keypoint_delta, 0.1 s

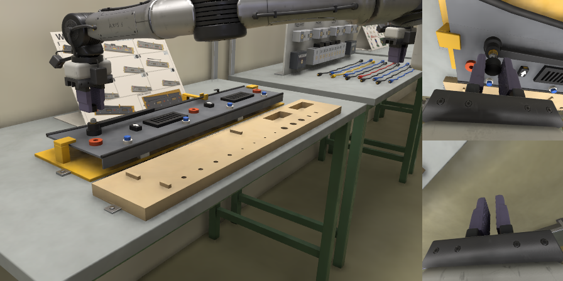R 635 190 1364, 0 100 0, 89 0 45, 13. L -279 247 908, 0 100 0, 62 0 78, 23. Base. Camera 344, 1 34 94, 100 -2 0

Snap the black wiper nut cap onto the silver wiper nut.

R500500500 L500516500487500482516500518
